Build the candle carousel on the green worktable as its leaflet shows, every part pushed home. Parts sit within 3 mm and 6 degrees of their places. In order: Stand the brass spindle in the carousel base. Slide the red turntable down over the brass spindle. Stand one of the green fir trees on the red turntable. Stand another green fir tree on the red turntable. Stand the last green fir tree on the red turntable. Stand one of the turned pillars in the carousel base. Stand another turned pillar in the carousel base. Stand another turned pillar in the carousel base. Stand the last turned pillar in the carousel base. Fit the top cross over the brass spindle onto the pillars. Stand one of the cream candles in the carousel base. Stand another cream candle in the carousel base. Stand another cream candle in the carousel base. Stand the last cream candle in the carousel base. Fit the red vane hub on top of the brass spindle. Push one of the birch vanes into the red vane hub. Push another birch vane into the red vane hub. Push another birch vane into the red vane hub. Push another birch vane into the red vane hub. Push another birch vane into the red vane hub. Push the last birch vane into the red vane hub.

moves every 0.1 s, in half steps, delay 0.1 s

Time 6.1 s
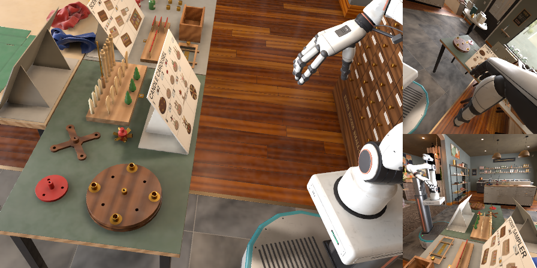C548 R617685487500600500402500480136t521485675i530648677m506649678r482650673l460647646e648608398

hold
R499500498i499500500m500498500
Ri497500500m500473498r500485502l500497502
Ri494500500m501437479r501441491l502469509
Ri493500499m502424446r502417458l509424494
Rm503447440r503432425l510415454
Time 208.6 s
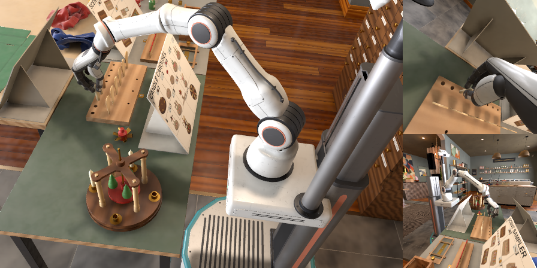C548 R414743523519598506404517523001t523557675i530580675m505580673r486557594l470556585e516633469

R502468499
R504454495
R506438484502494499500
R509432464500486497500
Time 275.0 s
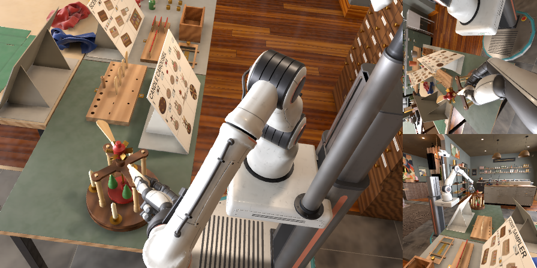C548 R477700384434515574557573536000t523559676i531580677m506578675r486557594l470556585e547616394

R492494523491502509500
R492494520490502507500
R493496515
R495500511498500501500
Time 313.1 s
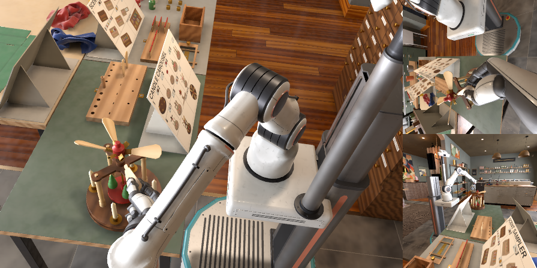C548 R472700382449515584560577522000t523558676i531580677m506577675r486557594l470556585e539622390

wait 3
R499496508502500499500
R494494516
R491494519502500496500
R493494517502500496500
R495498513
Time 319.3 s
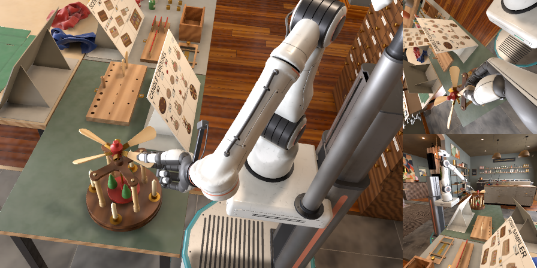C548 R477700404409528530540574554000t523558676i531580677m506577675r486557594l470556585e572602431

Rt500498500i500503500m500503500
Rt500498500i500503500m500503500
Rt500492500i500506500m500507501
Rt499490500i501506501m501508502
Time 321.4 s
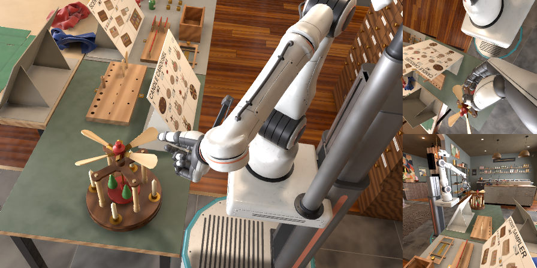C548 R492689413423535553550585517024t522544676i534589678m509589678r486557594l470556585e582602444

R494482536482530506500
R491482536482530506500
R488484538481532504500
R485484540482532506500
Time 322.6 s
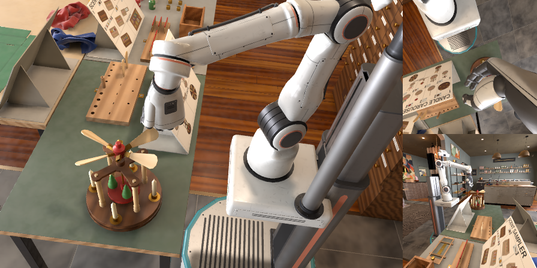C548 R483682441463556575526583451024t522544676i534589678m509589678r486557594l470556585e589603439

R464502580488530511500
R464502584488530511500
R463506590488532511500
R463508593488532511500
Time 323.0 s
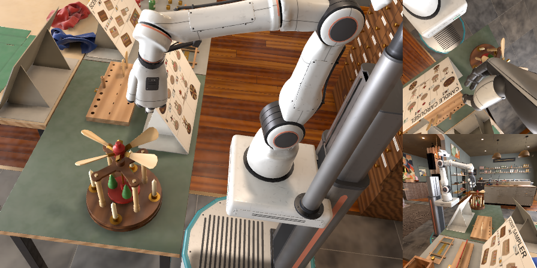C548 R475682460480563575504577436024t522544676i534589678m509589678r486557594l470556585e583602435

R466512593489532513500
R467516595489532513500
R469522594489532513500
R466526593489532513500
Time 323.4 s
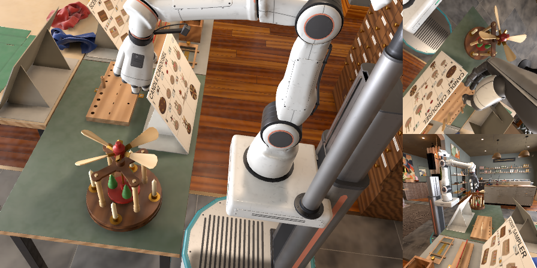C548 R469685478493569572483570431024t522544676i534589678m509589678r486557594l470556585e572602435

R466528590489530513500
R468532589489530513500
R468536586489530513500
R468538582489530513500
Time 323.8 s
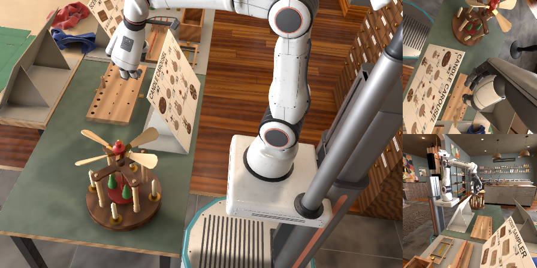C548 R461692500506577564458560432024t522544676i534589678m509589678r486557594l470556585e559603442

R467540578488530514500
R467542575488530514500
R467544575489530515500
R468542569487530517500
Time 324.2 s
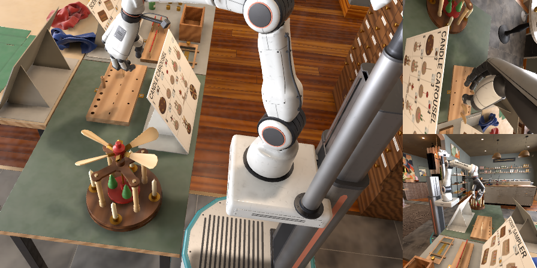C548 R455700515513583555440550438024t522544676i534589678m509589678r486557594l470556585e547608452

R469542566487530517500
R469540566488528518500
R470540565488528518500
R470540565488530518500
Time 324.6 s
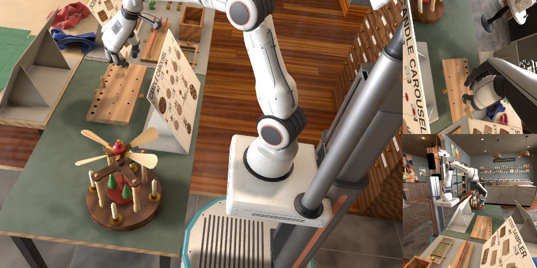C548 R447710532516590540420535452024t522544676i534589678m509589678r486557594l470556585e538615464

R472540564490528520500
R475538565490528520500
R477540563490530520500
R477542563490530520500
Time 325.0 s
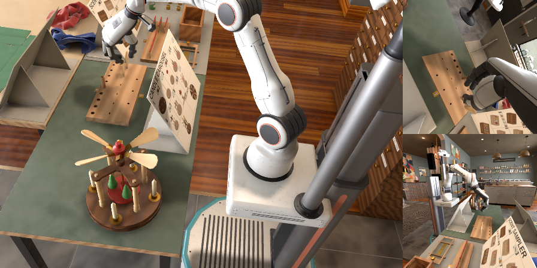C548 R441718544513595529408522467024t522544676i534589678m509589678r486557594l470556585e533623475

R479546564490530520500
R483550562491528519500
R488564548493522515500
R491574529495514511500
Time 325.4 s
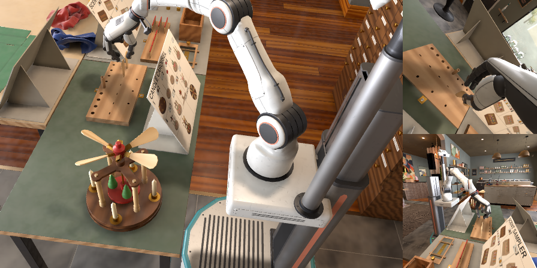C548 R436728559506598518401508488024t522544676i534589678m509589678r486557594l470556585e530632485

R495570511499508506500
R499554498502502503500
R500528493
hold
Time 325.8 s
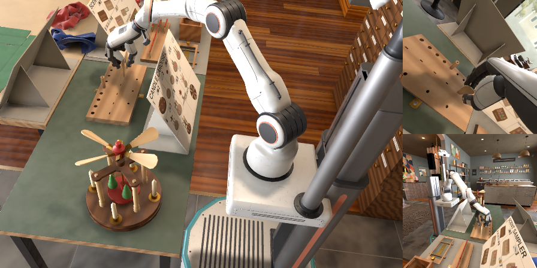C548 R434744565502599513400502498024t522544676i534589678m509589678r486557594l470556585e528639490

hold
hold
hold
hold
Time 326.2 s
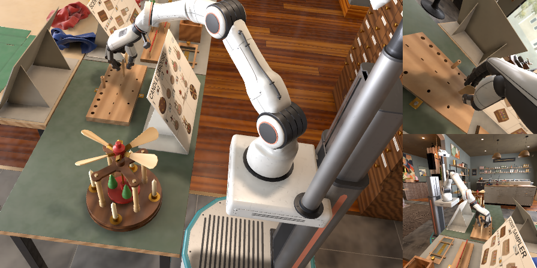C548 R434746565501599514400502498024t522544676i534589678m509589678r486557594l470556585e528639490

R501496494
R501496492
hold
hold
R500496497
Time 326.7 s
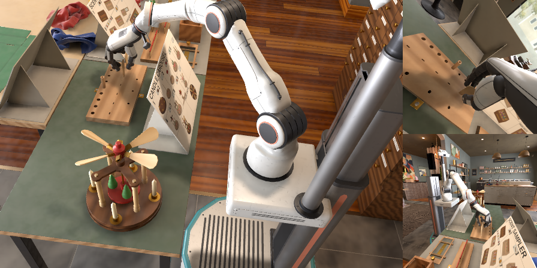C548 R434745564501599514400502497024t522544676i534589678m509589678r486557594l470556585e528639490

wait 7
R503498498
hold
hold
R502498499
hold
hold
R500496500
R498496501
hold
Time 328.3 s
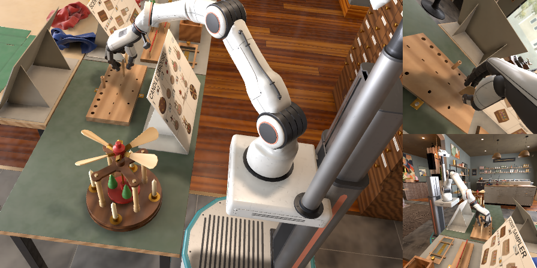C548 R434745564501599514400502497024t522544676i534589678m509589678r486557594l470556585e528639490

hold
R502498499500500503500
hold
R502498499500500500500
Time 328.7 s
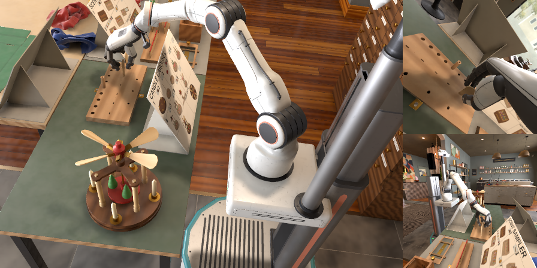C548 R434745564501599514400501497024t522544676i534589678m509589678r486557594l470556585e528639490

hold
hold
Rt500504501i498497500m499497501
Rt499503501m499496500
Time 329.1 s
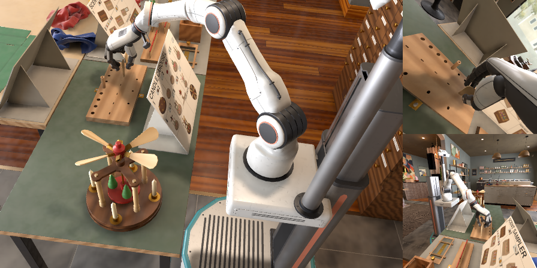C548 R434745565501599514400501497024t522544676i534589678m509589678r486557594l470556585e527639490

Rt500505500m499496499
Rt500507499i498497500m499495498
Rt501508499m499495498
Rt501507499i499497500m499496499
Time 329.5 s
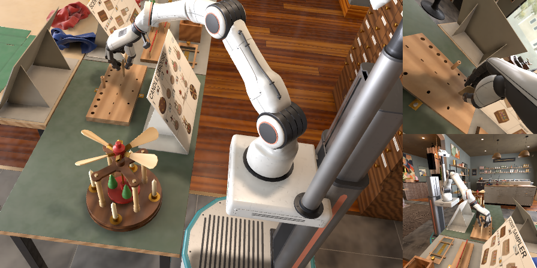C548 R434745565501599514400501497016t521549677i532586678m508585677r486557594l470556585e527639490

Rt501507499i500496499m499496499
Rt501506499i500495499m499496499
Ri500495499m499496499
Rt501505499m499496499
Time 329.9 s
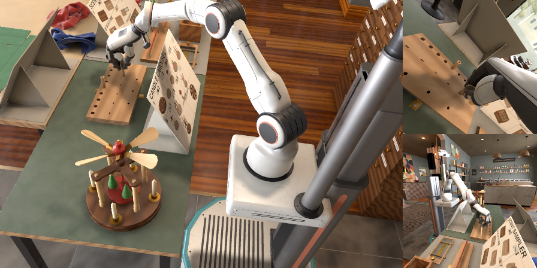C548 R434745565501599514400501497001t523558676i531582677m506579676r486557594l470556585e527639490

Rt500508498i499495498m500495498
Rt500510497i499494498m500495498
Rt500506498i499497499m500497498
R502492499t500504499i500498500m500498499
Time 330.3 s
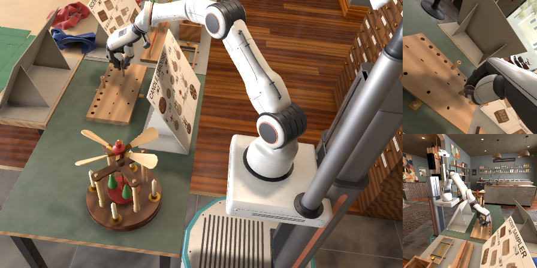C548 R434745565501599514400501497000t523559676i530580677m506577675r486557594l470556585e527639490

R500486500i500498499
R500482500
R500482497
R502482496
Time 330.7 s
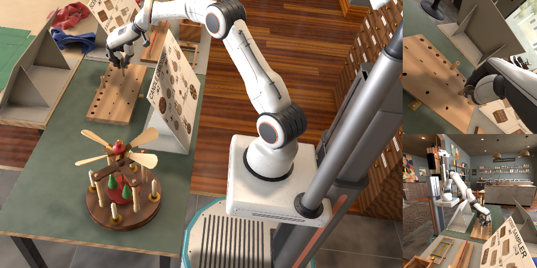C548 R434743565501599514400501497000t523559676i530581677m505577675r486557594l470556585e528639490

R503482498
R502478499
R502476499
R500482497
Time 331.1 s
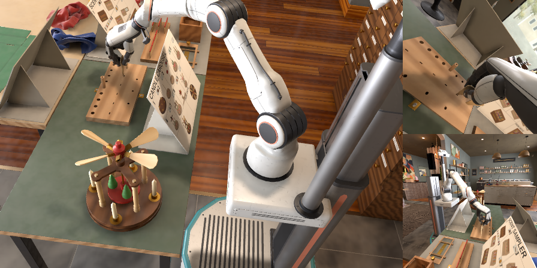C548 R434740565501599514400501497000t523559676i530581677m505577675r486557594l470556585e528637489

hold
hold
hold
R504476495498500501500
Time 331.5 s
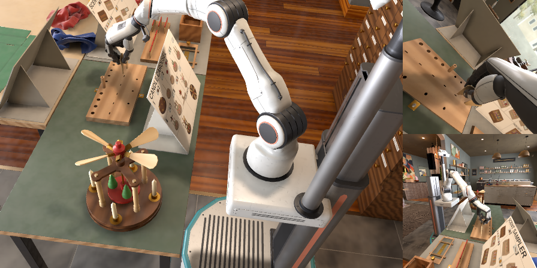C548 R433738565501599514400501497000t523559676i530581677m505577675r486557594l470556585e529637489

R503456488494502499500
R505446469485506496500
R509454447475510493500
R512460435471514491500
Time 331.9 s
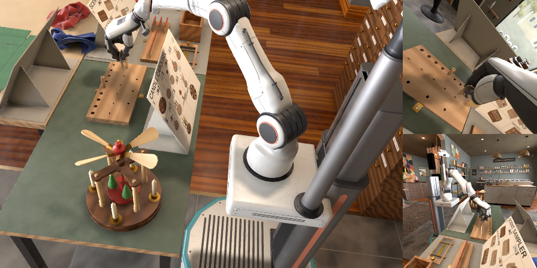C548 R434732563501599511400501499000t523559676i530581677m505577675r486557594l470556585e530634487

R514466426467514489500
R514468424466514487500
R516472420467516484500
R518472416467514484500
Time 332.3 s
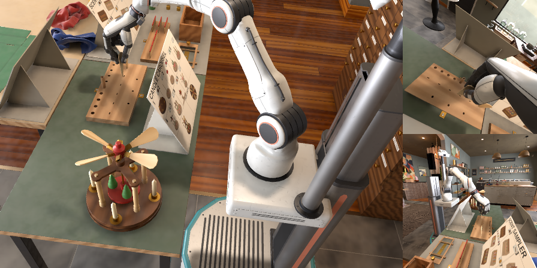C548 R436724547508599488401509508000t523559676i530581677m505577675r486557594l470556585e531630483

R518472408467514484500
R517470407467512484500
R518470401467512484500
R519472403467512484500
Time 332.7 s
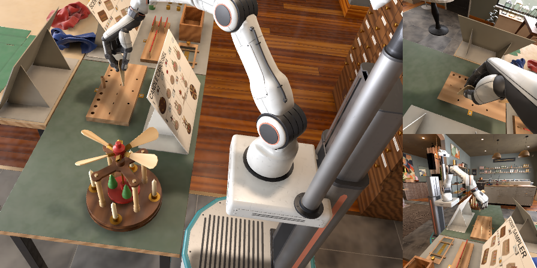C548 R440718528515592464404522515000t523559676i530581677m505577675r486557594l470556585e533625478

R518472401467510484500
R518472401466510483500
R519474403466512483500
R517474407467512482500
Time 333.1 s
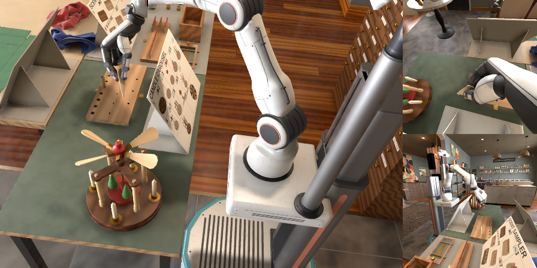C548 R445711503521577440409538517000t523559676i530581677m505577675r486557594l470556585e535621473

R518476411467510482500
R516480415467510482500
R517484417467510482500
R515484421467510482500
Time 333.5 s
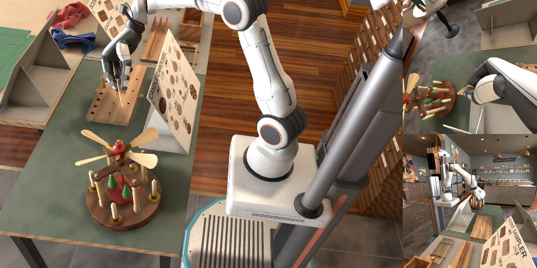C548 R448705482523558422416553514000t523559676i530581677m505577675r486557594l470556585e536618468

R516484422467510482500
R515486425467510482500
R515488425469510480500
R515492421470510482500
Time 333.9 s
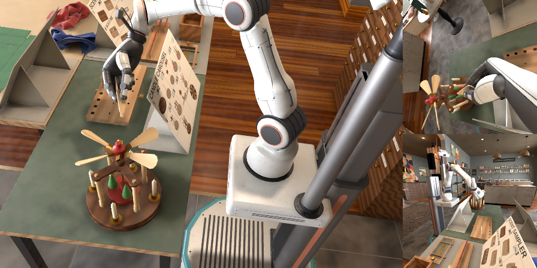C548 R451700465523534409425566507000t523559676i530581677m505577675r486557594l470556585e537616465

R513498419475508486500
R512504430486504490500
R509508447
R505506472497500500500
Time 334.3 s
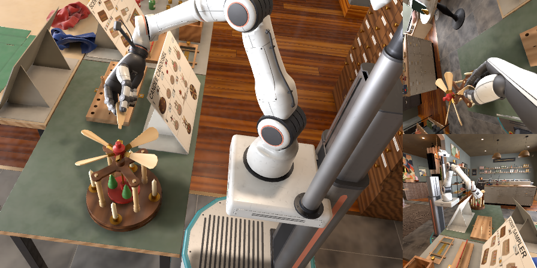C548 R454699448520516403433574499000t523559676i530581677m505577675r486557594l470556585e538614461

R503502490
R503498500500500500500
R503498500
hold
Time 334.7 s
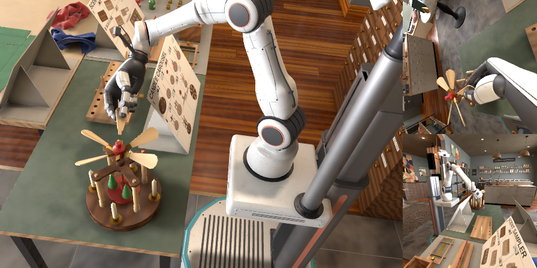C548 R454700445520515403433575498000t523559676i530581677m505577675r486557594l470556585e538613460

hold
R502500499
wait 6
R505500489499500506500
R508500480497498510500
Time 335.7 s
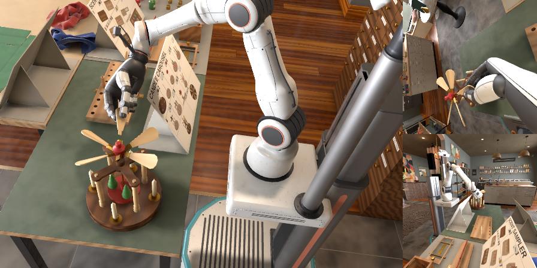C548 R454700445520515403433575498000t523559676i530581677m505577675r486557594l470556585e538613460

R508500480
R503500488
R503500490
R503502490
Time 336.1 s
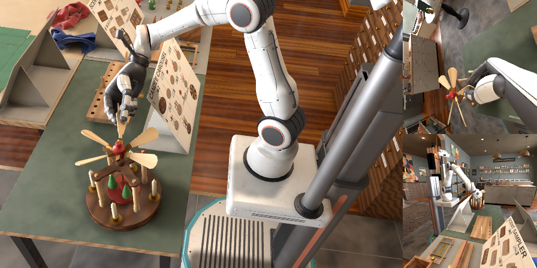C548 R455700441520514403430572496000t523559676i530581677m505577675r486557594l470556585e539613459

R503504493
R502504496
R503504498
R502500496506500501500
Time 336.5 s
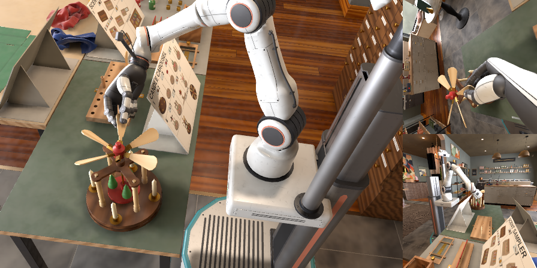C548 R455701440520515403430572496000t523559676i530581677m505577675r486557594l470556585e539613458

R503488493514500502500
R502476489521500502500
R502476486524500503500
R502480486523500501500
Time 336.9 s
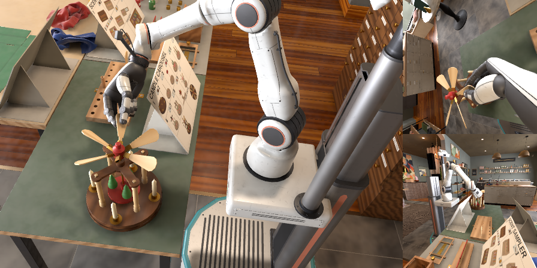C548 R455700439520523405430571502000t523559676i530581677m505577675r486557594l470556585e543610455

R503488490513500501500
hold
hold
hold
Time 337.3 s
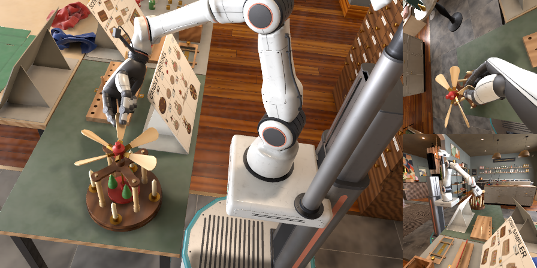C548 R455698437520533408429570510000t523559676i530581677m505577675r486557594l470556585e548607450

hold
hold
hold
hold
R489502495498488501500
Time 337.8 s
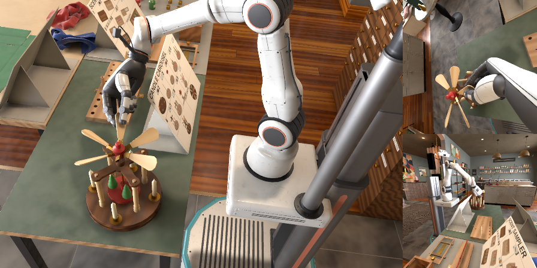C548 R455698437520533408429570510000t523559676i530581677m505577675r486557594l470556585e547607450

R476504490498474501500
R466504487500468500500
R470500485500466500500
R472500481501466502500
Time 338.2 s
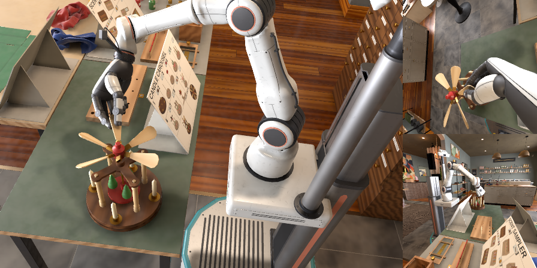C548 R451699435537533413429570496000t523559676i530581677m505577675r486557594l470556585e538611453

R475500479501468502500
R487496482504480502500
R501492487508494504500
R509492489506500505500
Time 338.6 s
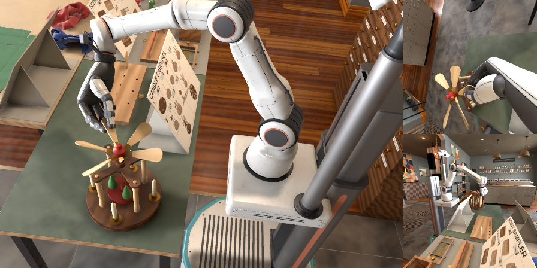C548 R447699432552536423430570485000t523559676i530581677m505577675r486557594l470556585e527618454

R507496490
R504504495497500500500
R502508499492502496500
R502510503488502494500
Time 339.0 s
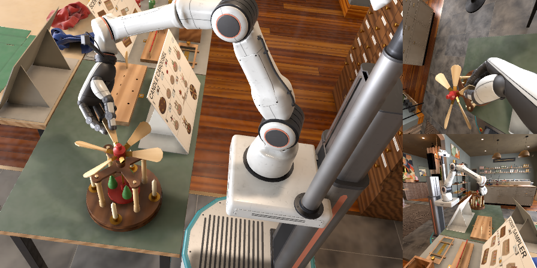C548 R448699430552537423429569485000t523558676i530581677m505577675r486557594l470556585e529616453

R502510503488500494500
R501506502492500496500
hold
hold
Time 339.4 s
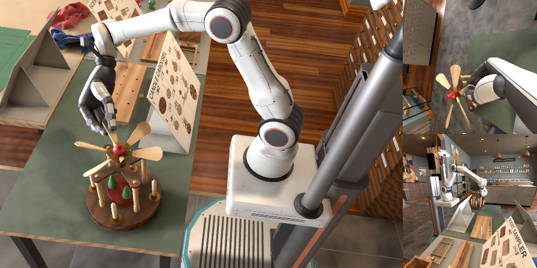C548 R448700431553529420432571480000t523558676i530581677m505577675r486557594l470556585e526619455

Rt500503499
Rt500501500i500499500m500499500
Rt500499500i500501500m500501500
Rt500499500i500502500m500502500
Rt500499500i500503500m500503500
Rt500498500i500503500m500503500
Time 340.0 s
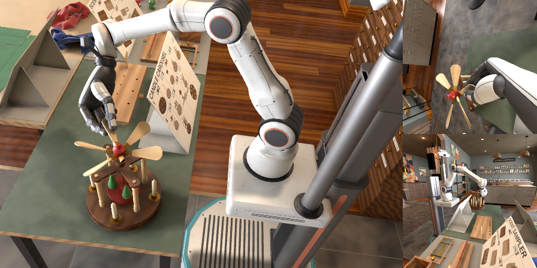C548 R448700431553529420432571481002t523557677i530582677m505578675r486557594l470556585e525619455

Rt500492500i500506500m500507501
Rt499489500i502507501m501509502
Rt499490500m502507502
Ri502501500m503503501
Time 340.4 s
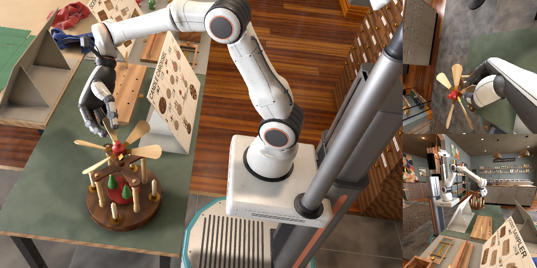C548 R448700431553529420432571481019t522548677i531589678m506587677r486557594l470556585e525619455

Ri502499500m502501501
R501498504
R492492516
R480486534
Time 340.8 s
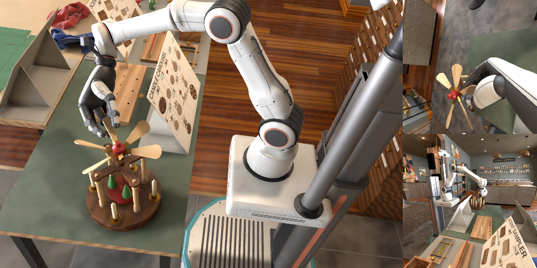C548 R447700432553529420432571481023t522544677i534589678m508589678r486557594l470556585e525619456

R468482555501500502500m501501500
R465484572503498505500t499500500
R473492586511496512500
R484502595521496519500
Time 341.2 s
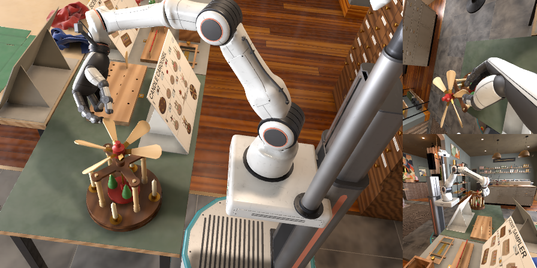C548 R440697445553533422430569482024t522544677i534589678m509589678r486557594l470556585e521625460

R492508599526496523500
R498512597526496523500
R500516600526496523500
R500516600526494523500
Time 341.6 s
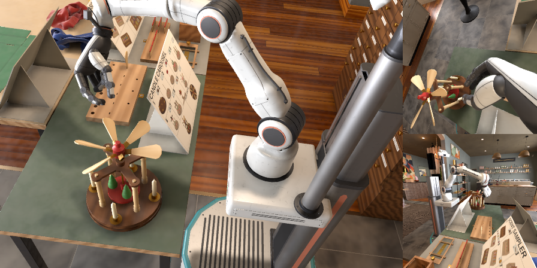C548 R438700467548554431420559491024t521544677i534589678m509590678r486557594l470556585e521626466

R502516599525494521500
R502518599524494520500
R503520596523496518500
R503520596524496517500
